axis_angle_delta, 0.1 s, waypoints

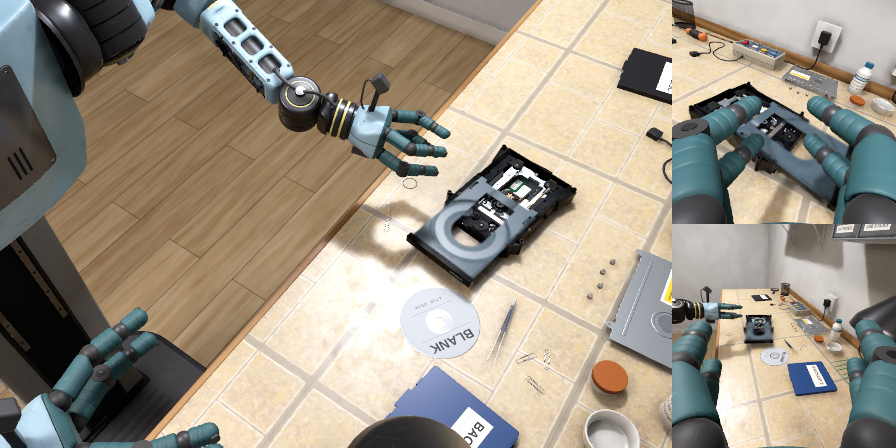R 447 -37 317, 32 94 -7, 95 -32 8, 112, tips 19 -66 131, 19 66 131, -19 66 131, -19 -66 131. L 421 506 134, 92 33 -20, 37 -90 22, 36, tips 19 26 131, 19 -26 131, -19 -26 131, -19 26 131. Camera 686 -127 813, -36 50 -79, 82 58 0

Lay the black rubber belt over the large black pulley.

right position: 0.0 0.0 0.0; rotation: 0.34 -0.93 0.13 0.1
left position: -2.0 1.0 -3.5; rotation: -0.14 0.48 0.87 20.7; gripper: 3.6; thumb: 0.0 0.0 0.0; index: 0.0 -0.1 0.0; middle: 0.0 -0.1 0.0; ring: 0.0 0.1 0.0
